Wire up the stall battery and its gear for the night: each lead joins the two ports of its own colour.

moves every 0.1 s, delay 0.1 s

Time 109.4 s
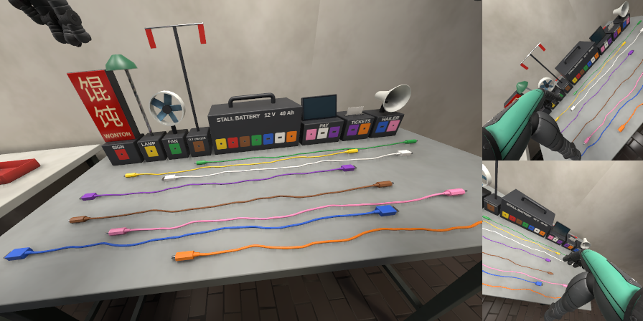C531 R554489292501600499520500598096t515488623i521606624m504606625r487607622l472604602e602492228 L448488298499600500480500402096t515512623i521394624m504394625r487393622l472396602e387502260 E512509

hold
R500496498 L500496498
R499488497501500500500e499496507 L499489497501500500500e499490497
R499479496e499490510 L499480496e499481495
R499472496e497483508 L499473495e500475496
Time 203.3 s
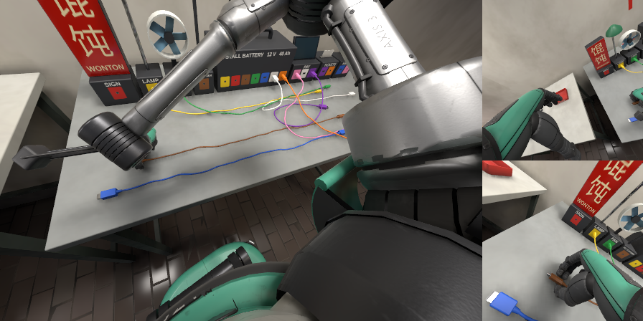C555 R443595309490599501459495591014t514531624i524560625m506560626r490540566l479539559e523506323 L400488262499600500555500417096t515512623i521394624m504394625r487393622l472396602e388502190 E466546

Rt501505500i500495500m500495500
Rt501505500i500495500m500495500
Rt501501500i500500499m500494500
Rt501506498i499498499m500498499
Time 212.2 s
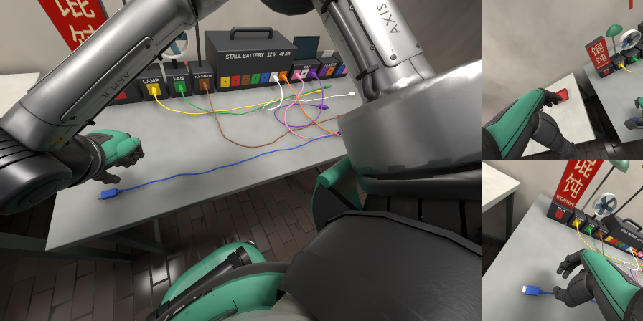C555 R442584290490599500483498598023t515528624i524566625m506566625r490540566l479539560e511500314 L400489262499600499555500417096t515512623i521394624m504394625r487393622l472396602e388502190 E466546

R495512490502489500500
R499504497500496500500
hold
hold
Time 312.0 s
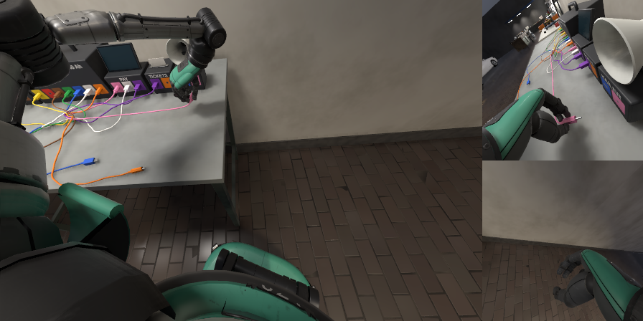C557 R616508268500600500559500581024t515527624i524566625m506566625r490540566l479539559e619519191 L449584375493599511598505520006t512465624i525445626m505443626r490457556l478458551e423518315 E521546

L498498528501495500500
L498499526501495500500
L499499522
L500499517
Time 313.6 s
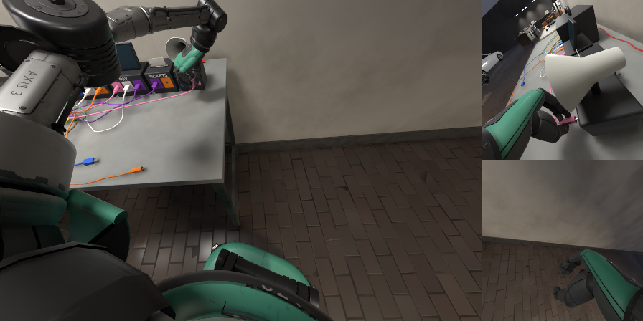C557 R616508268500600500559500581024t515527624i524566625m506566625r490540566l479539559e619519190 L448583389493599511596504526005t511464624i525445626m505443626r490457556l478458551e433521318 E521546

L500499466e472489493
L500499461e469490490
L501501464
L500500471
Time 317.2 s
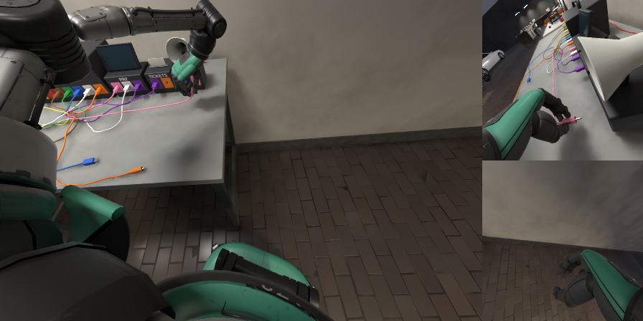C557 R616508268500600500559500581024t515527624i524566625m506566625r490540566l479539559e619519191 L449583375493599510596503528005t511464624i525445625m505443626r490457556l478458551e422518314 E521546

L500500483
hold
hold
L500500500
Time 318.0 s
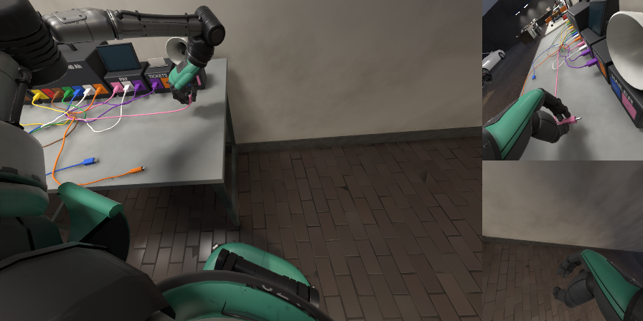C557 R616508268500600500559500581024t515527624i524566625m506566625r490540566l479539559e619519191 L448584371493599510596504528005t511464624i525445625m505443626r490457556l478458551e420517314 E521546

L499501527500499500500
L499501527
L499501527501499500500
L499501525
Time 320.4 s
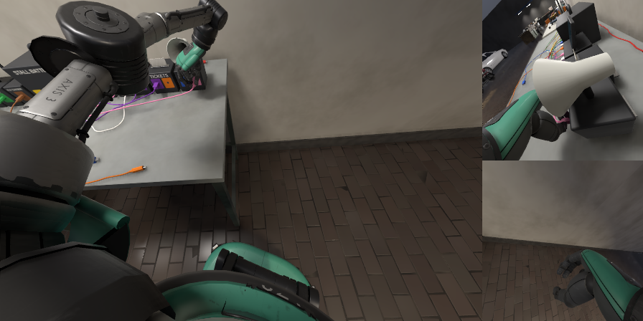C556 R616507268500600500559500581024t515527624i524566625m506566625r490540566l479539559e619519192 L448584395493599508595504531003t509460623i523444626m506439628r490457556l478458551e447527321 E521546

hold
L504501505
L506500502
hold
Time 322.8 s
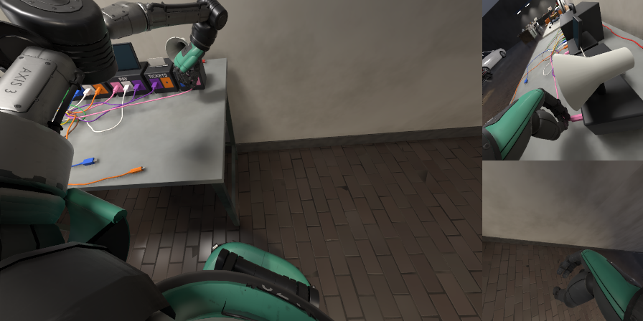C557 R616507268500600500559500581024t515527624i524566625m506566625r490540566l479539559e619519190 L449582388493599510595504530000t514457623i523448625m506448625r490459562l479460556e436520318 E521546

hold
Lt501501501i500501500m500501500r500500499
Ll500500499
Lt501503501i500498500m500499500l501500500
Lt501508501i501493501m500494500r500500502l500500502
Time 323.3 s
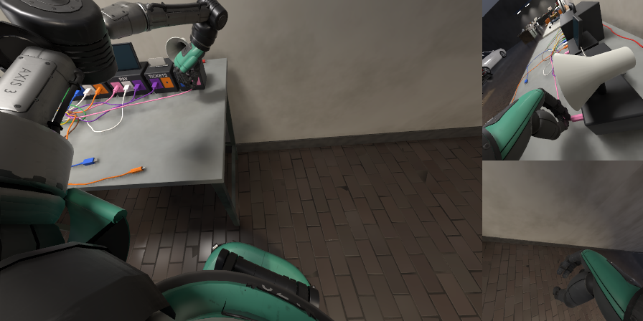C557 R616508268500600500559500581024t515527624i524566625m506566625r490540566l479539559e619519190 L449582388493599510595504530000t515458623i523448625m506447625r490459561l479460555e436520318 E521546

Lt501512501i501488501m500488500r500501504l500500503
Lt500511500i500488500m500488500r500501505
Lr500501503l500500502
Lt500504500
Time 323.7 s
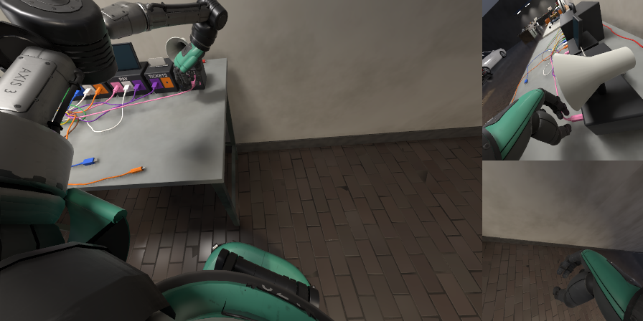C557 R616508268500600500559500581024t515527624i524566625m506566625r490540566l479539559e619519190 L449582388493599510595504530020t515470624i524436625m506435625r490460566l478460558e436520318 E521546

hold
Ll500501501
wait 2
L500495495
L500488489
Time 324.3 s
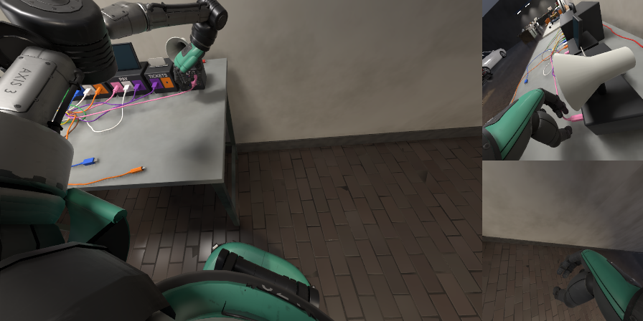C557 R616508268500600500559500581024t515527624i524566625m506566625r490540566l479539559e619519190 L449582388493599510595504530023t515472624i524435625m506434625r490460566l478461560e435520318 E521546

L500481479
L501478468
L501478464
L500481466
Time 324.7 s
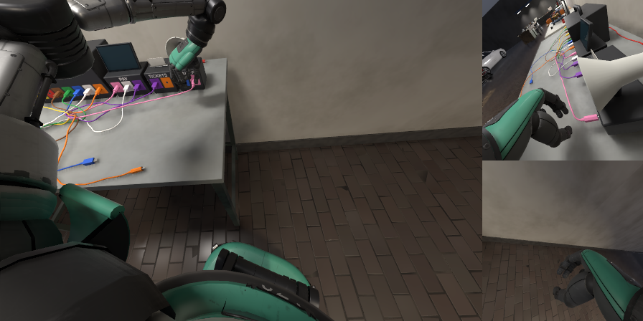C557 R616508268500600500559500581024t515527624i524566625m506566625r490540566l479539559e619519190 L449574378493599511595503530023t515472624i524435625m506434625r490460566l478461560e424514314 E521546

L500486474e482490492
L500491482e491492494
L500495490
hold
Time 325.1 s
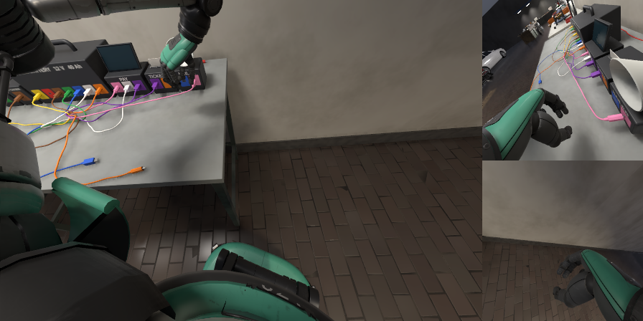C557 R616508268500600500559500581024t515527624i524566625m506566625r490540566l479539559e619519191 L449569369493599511595504530023t515472624i524435625m506434625r490460566l478461560e418511312 E521546

L500500499
hold
hold
L500502507500501500500t500499500m500501500
L500505515500503500500t500496500i500501500m500502500l501500499
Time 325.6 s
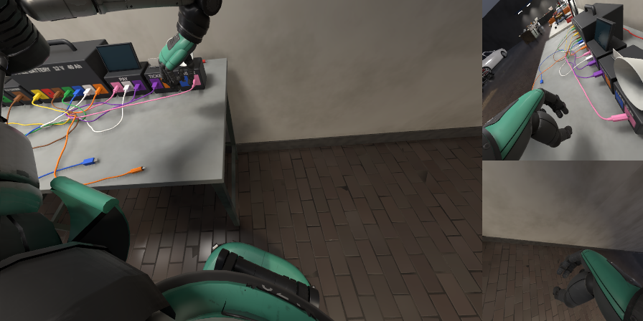C557 R616508268500600500559500581024t515527624i524566625m506566625r490540566l479539559e619519191 L449569368493599510595504530023t515472624i524435625m506434625r490460566l478461560e419511312 E521546

L499509524500504500500t500499500i500501500m500501500l501500500
L498512531500506501500i500500501
L498518538500507501500i500499500m500499500
L499521541501507500500
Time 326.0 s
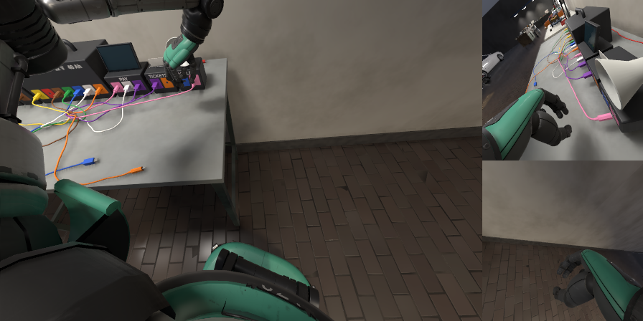C557 R616508268500600500559500581024t515527624i524566625m506566625r490540566l479539559e619519190 L449573379493599510597504523021t515471624i524435626m506435625r490460566l479461560e427515315 E521546

L499521534501505500500
L499519523501503500500
L499515513e513508503
L500511507501501500500e509504502
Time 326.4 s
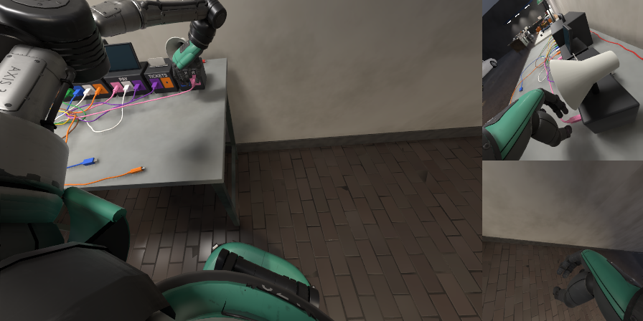C557 R616508268500600500559500581024t515527624i524566625m506566625r490540566l479539559e619519190 L448582391494599510598504517021t515471624i524434625m506435625r490460566l479461560e435521318 E521546

L500506503
hold
hold
hold
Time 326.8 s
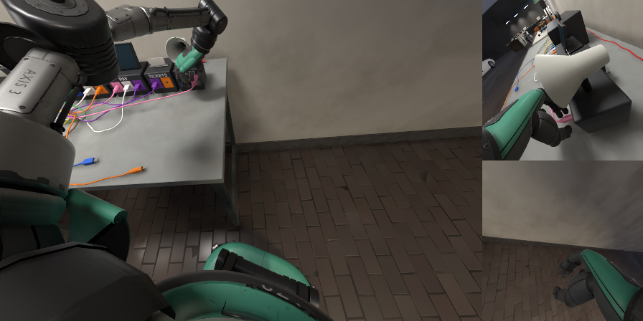C557 R616507268500600500559500581024t515527624i524566625m506566625r490540566l479539559e619519190 L448584393494599511599504517021t515471624i524434625m506435625r490460566l479461560e436521318 E521546

hold
hold
L500499500
hold
hold
L500499500
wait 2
Lt500495500i500504500m500505500
hold
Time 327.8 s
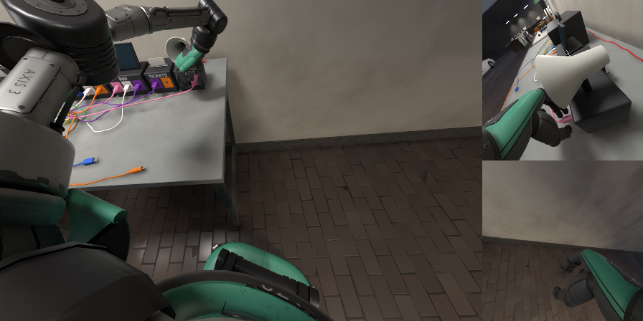C557 R616508268500600500559500581024t515527624i524566625m506566625r490540566l479539559e619519190 L448584393494599511599504517020t515471624i524435625m506435625r490460566l479461560e436521318 E521546

Li500504500m500505500
Lt500496500i500505500m500499500
Lt500496500m500499500
Lt500496500i501500500
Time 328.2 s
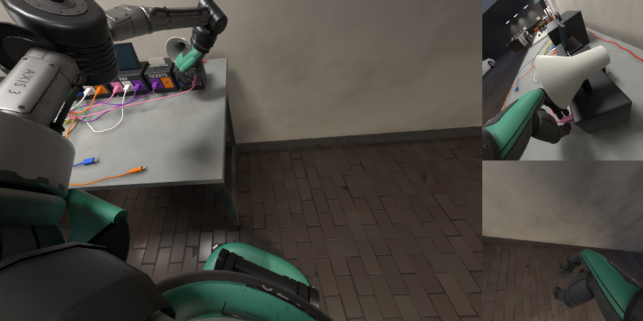C557 R616507268500600500559500581024t515527624i524566625m506566625r490540566l479539559e619519191 L448584393494599511598504517011t515465624i524439626m506437625r490460566l479461560e437521318 E521546

Lt500496500i500499500
Lt500498499i499504499m500502499
Lt501492497i498508498m500505498r500499498l500499498
Lt501489496i498510497m500507497r500500497l500500497
Ll501500497
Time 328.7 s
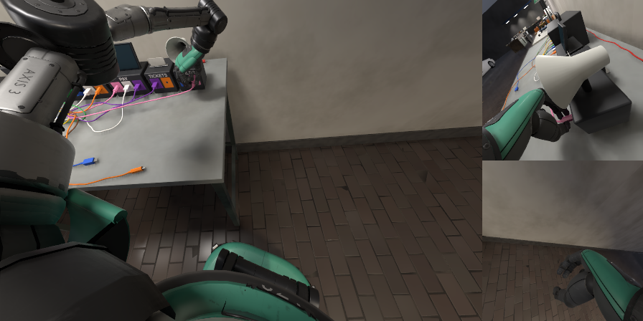C557 R616507268500600500559500581024t515527624i524566625m506566625r490540566l479539559e619519191 L448584393494599511598504517008t515462624i524440626m507439625r490460565l479461558e437521318 E521546

Lr500500497l501500497
Lr500500497
Ll500500498
Lr500500497l500500498
L500499500
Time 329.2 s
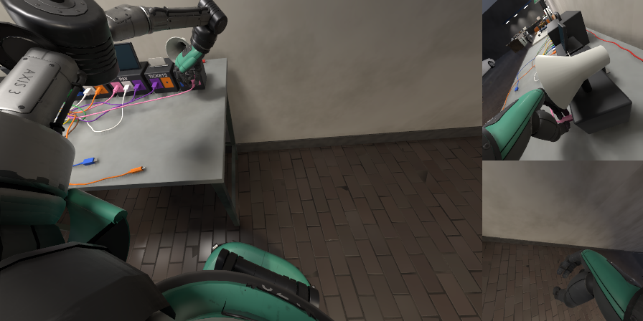C557 R616507268500600500559500581024t515527624i524566625m506566625r490540566l479539559e619519191 L448584393494599511598504517008t515462624i523440626m507439625r490460561l479461555e436521318 E521546

L500498501r500499497l500499498
L500497501
L501498501t502488496i499509497r500499498l500499498
Lt502487495i499510497m499506498
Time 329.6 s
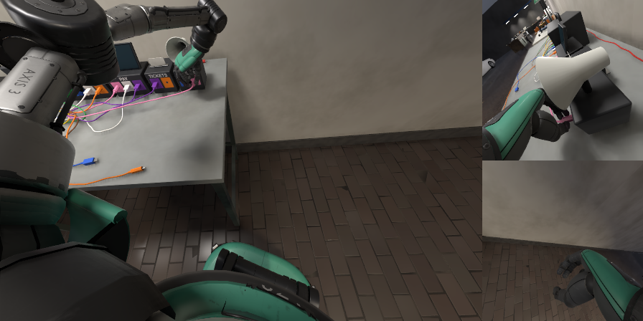C557 R616507268500600500559500581024t515527624i524566625m506566625r490540566l479539559e619519191 L448584393494599511598504517007t515462624i523440626m507439625r490459558l479460552e437521318 E521546

Lt502485494m499507497r499499499l500499499
Lt503484494i498511496r499499499l500499499
hold
Lt503485494r500499499
L501500502t503480491i498513495m500510496r500498499
L502500505t504479491i498514495
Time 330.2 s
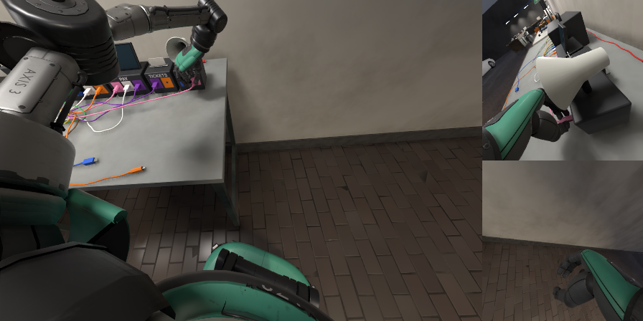C557 R616507268500600500559500581024t515527624i524566625m506566625r490540566l479539559e619519191 L448584393494599510598504517006t514461623i524440626m506439625r490458556l478458551e437521319 E521546

L503499507t504479491
L503499510m499511495
L503500512
L503501513
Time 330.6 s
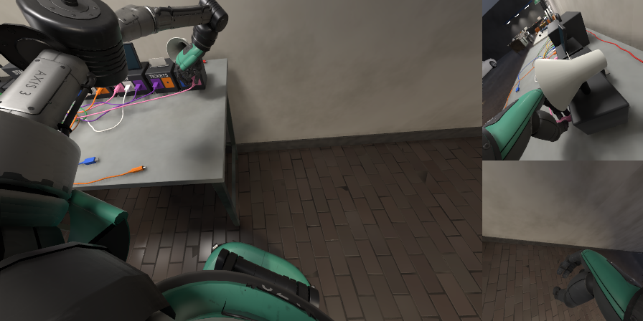C557 R616507268500600500559500581024t515527624i524566625m506566625r490540566l479539559e619519191 L449583395494599510598505517004t513458622i525441626m504437625r490457556l478458551e441523320 E521546

L502502512
L502505507t503490496i498506498m501510496
Lt502500500i499503499m501507498r500501501l500500501
Lt502506503i499501500m501504500r500501502
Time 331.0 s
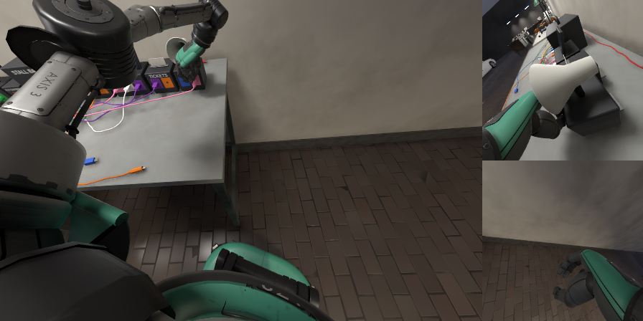C557 R616508268500600500559500581024t515527624i524566625m506566625r490540566l479539559e619519191 L449582397493599511598505517000t514448619i523446624m506440624r490457556l478458551e443523320 E521546

Lt501509504i500499500m500502500r500501503l501501503
L502504502r500501503l501501503
L501502500r500501503l501501503
L500500497r500501503
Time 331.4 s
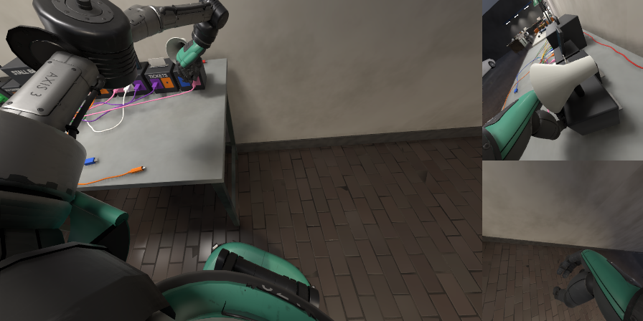C557 R616508268500600500559500581024t515527624i524566625m506566625r490540566l479539559e619519191 L449582397493599511598505517000t515456622i523445624m506439625r490458560l479460554e442523319 E521546

L500500491t501500500i500501500
L501500484t501498499i500502500m500504498
L501499480t501497499m500505498r500500499
L501500483t501500500i500501500m500503499
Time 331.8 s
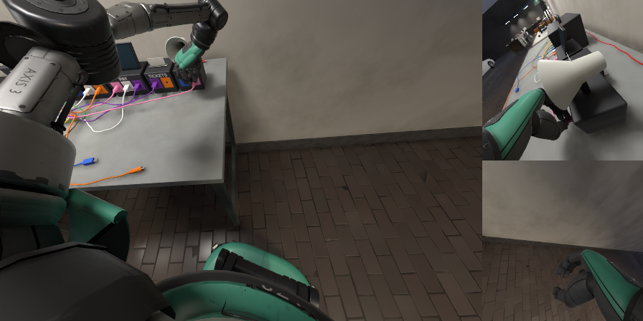C557 R616507268500600500559500581024t515527624i524566625m506566625r490540566l479539559e619519191 L449582391494599511599504516000t515456622i524445625m506441624r490459561l479460555e435520318 E521546

L500500491t500501501i499500500r500500499
Lt500500501i499501499r500500501l500500501
Li500501500
Lt500499500i500502500m500501500
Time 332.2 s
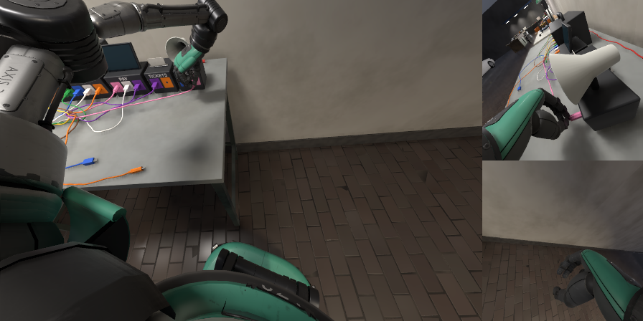C557 R616507268500600500559500581024t515527624i524566625m506566625r490540566l479539559e619519190 L449582389494599511599504517000t515456623i523445625m506443624r490459562l478460556e432519317 E521546

hold
Lt500504500i500498500m500498500r500500501l500501501
Lt500512501i500492500m500494501r500501503l500500502
Lt500515501i501489500m500492501
Lt500512501r500501503l500500502
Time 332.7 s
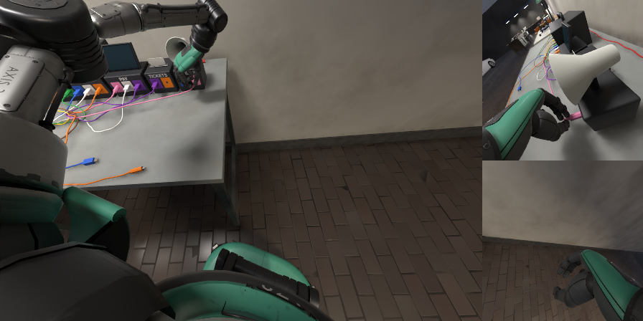C557 R616507268500600500559500581024t515527624i524566625m506566625r490540566l479539559e619519190 L449582389494599511599504517012t515466624i523439625m506438625r490460564l478460558e433519317 E521546

Lr500500502
Lm500498500
hold
Ll501500501
hold
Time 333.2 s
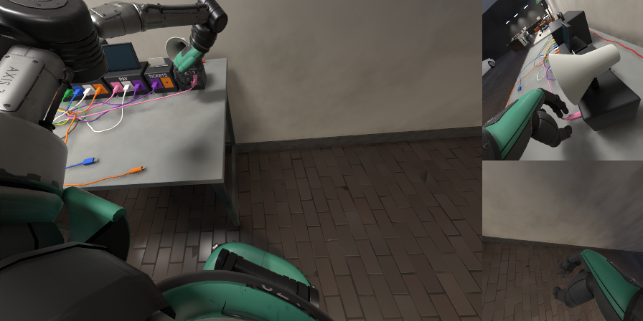C557 R616507268500600500559500581024t515527624i524566625m506566625r490540566l479539559e619519190 L449582389494599511599504517022t515472624i524434625m506434625r490460566l479460559e433519318 E521546

L500498498
L500493495
L500488489
L501484482
L500483475
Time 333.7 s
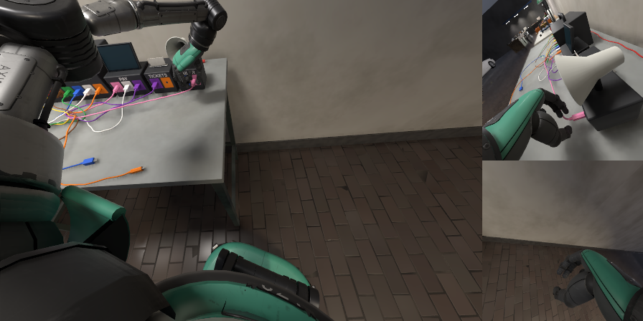C557 R616508268500600500559500581024t515527624i524566625m506566625r490540566l479539559e619519190 L449579386494599511599504517022t515472624i524434625m506434625r490460566l479460560e428516316 E521546

L500481469
L500482468
L501485472
L501490479e487493494
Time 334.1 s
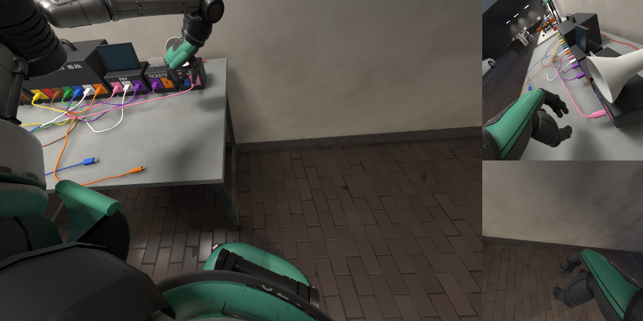C557 R616507268500600500559500581024t515527624i524566625m506566625r490540566l479539559e619519191 L449572374494599512599504517022t515472624i524434625m506434625r490460566l479460560e418513312 E521546

L500493485e493495495
L500495490e495497497
L500498495e498500499
Le501498500
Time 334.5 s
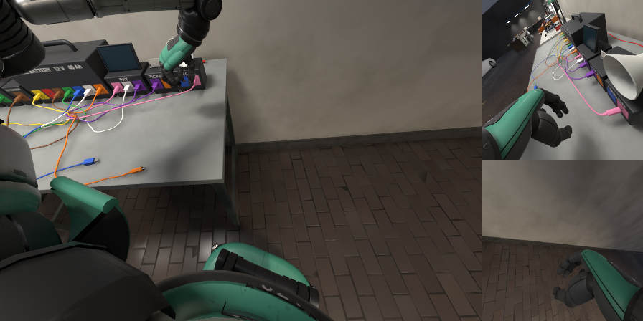C557 R616508268500600500559500581024t515527624i524566625m506566625r490540566l479539559e619519191 L449569368494599511599504517022t515472624i524434625m506434625r490460566l479460560e416511311 E521546

hold
hold
hold
hold
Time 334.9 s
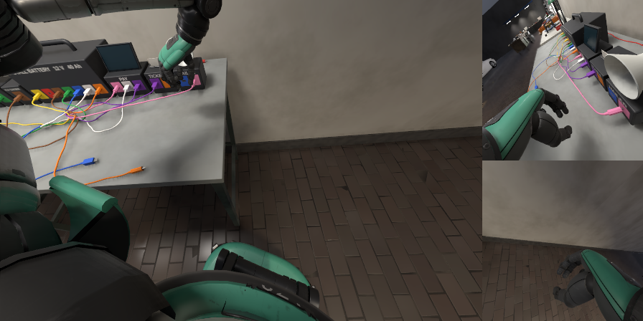C557 R616507268500600500559500581024t515527624i524566625m506566625r490540566l479539559e619519191 L449569368494599511598504517022t515472624i524434625m506434625r490460566l479460560e416511311 E521546

L499503507
L499506514t500497500i499500500m500501500
L499509524t501490498i499503500m500504499r500500498l500500498
L499512531t500497500i499500500m500501500r500500499l500501500
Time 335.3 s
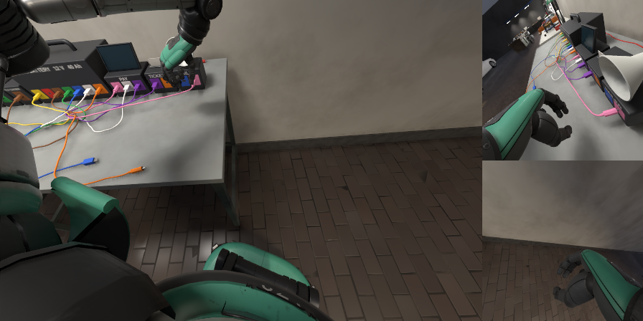C557 R616507268500600500559500581024t515527624i524566625m506566625r490540566l479539559e619519191 L449571374494599511598504517019t515469624i523435625m506435625r490460566l479460559e420512312 E521546

L498517538501500500500t500503500r499500500
L497521540t499506501i500499501r500500501
L498521533
L499519522i501500500
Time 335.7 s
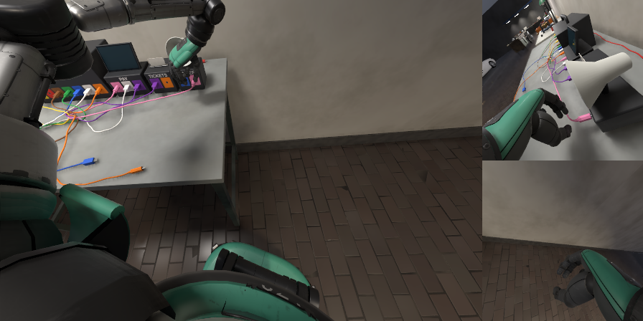C557 R616507268500600500559500581024t515527624i524566625m506566625r490540566l479539559e619519190 L448579388494599510598504517021t515471624i523435626m506435625r490460566l479461560e431518317 E521546

L499515513
L500511507
L500506503
hold
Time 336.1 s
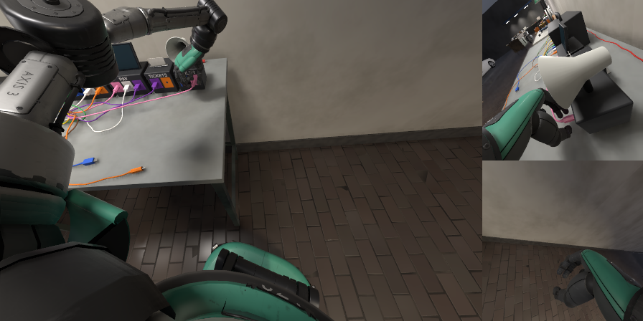C557 R616507268500600500559500581024t515527624i524566625m506566625r490540566l479539559e619519190 L448584392494599511598504517021t515472624i524435625m506435625r490460566l479461560e435522318 E521546

hold
hold
Lt500495500i500504500m500504500
hold
Lt500495500i500504500m500504500
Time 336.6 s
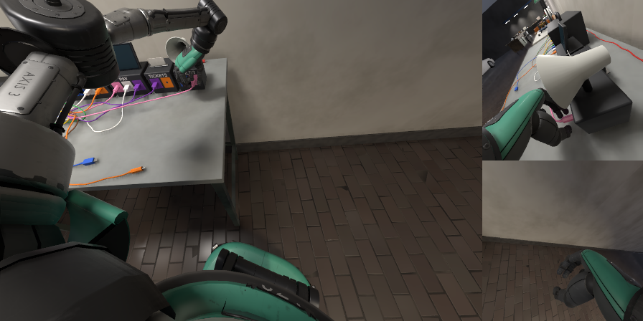C557 R616507268500600500559500581024t515527624i524566625m506566625r490540566l479539559e619519191 L448584392494599511598504517016t515468624i524437625m507437625r490460566l479461560e435522318 E521546

Lt500496500i500505500m500499500
Lt500496500
Lt500496500i499500500
Lt500496500
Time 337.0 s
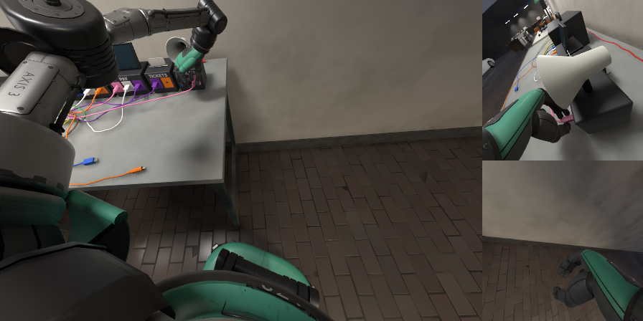C557 R616507268500600500559500581024t515527624i524566625m506566625r490540566l479539559e619519191 L448584392494599511598504517011t515464624i524439626m507437625r490460566l479461560e435522318 E521546

Lt500500499i499502500
Lt500494498i499507498m500504499r500500499l500499499
Lt501488496i499511497m499507498r500500497l501500497
Lt502483494i498512496m499509497
Lm499507497r500500497l501500497
Lt502489496i499508497m500504498r500500497l501500497
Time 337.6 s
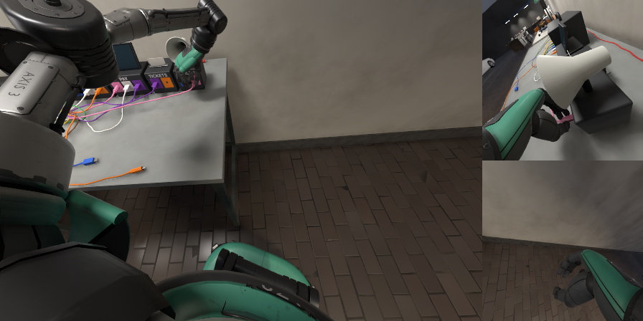C557 R616507268500600500559500581024t515527624i524566625m506566625r490540566l479539559e619519191 L448584392494599511598504517007t515461624i524440626m506439625r490460563l479461557e435522318 E521546

Lm500504498r500500497
Lr500500497l500500498
Lt501489496r500500497l500500498
hold
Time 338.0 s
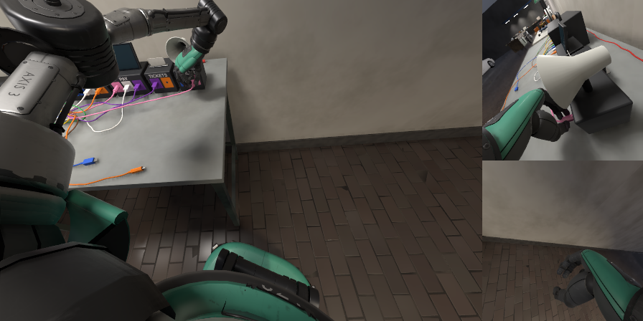C557 R616507268500600500559500581024t515527624i524566625m506566625r490540566l479539559e619519191 L448584392494599511598504517007t515461624i525440625m506439625r491460559l479461553e435522318 E521546

L501499501r500499498l500499498
L501498502
Lt502488496i498509498m500505498
L500498501t502487495i498510497m500506497r499499499l500499499
Lt503485494i498511496m500507497
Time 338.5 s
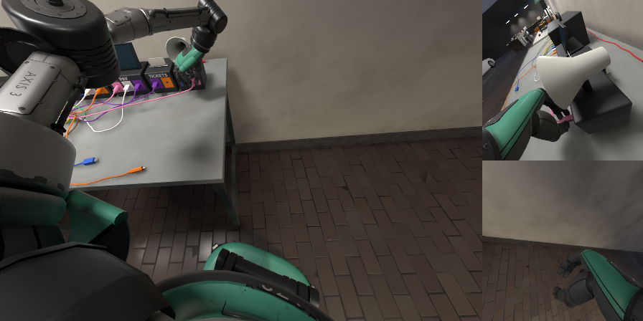C557 R616507268500600500559500581024t515527624i524566625m506566625r490540566l479539559e619519191 L448584393494599511598504517007t514461624i524440626m506439625r491459558l479460552e436522319 E521546

Lt503484494r499499499l500499499
Lr500499499l500499499
Lr500498499
hold
L501499503t504479491i497513495m499510496
L503499506t504478491i497514495
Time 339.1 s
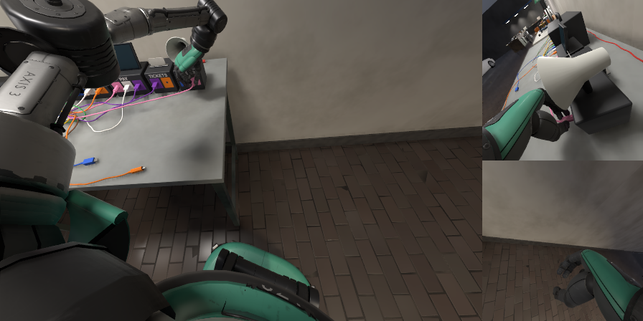C557 R616507268500600500559500581024t515527624i524566625m506566625r490540566l479539559e619519191 L448583393494599511598504517006t514461623i525440626m506439624r490457556l478458550e436522319 E521546

L504499508
L503500509501501500500t506479491m500511495
L502501511
L502502513t505480491
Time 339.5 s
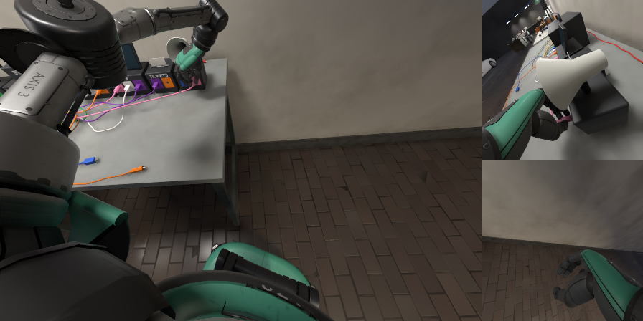C557 R616507268500600500559500581024t515527624i524566625m506566625r490540566l479539559e619519191 L449583395493599511598505517004t513458623i525441626m505438625r490457556l478458550e439523320 E521546

L503502513
hold
Lt503494497i498506498m500508497l500500501
Lt502502501i499503499m500505499r500500501
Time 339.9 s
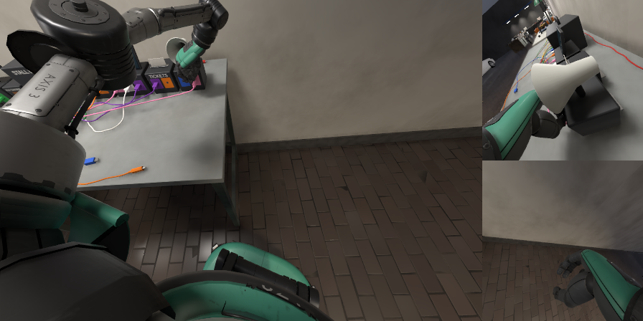C557 R616508268500600500559500581024t515527624i524566625m506566625r490540566l479539559e619519191 L449582397493599511598505517000t514448619i523446624m506440624r490457556l478458550e442524319 E521546

Lt502507503i499501500m500502500r500501502l501501502
L502503502t502508504i500500501m500501500r500501503l501501503
L501501501r500501504l501501503
L500501497t502505502i500501499r500501503l500501503
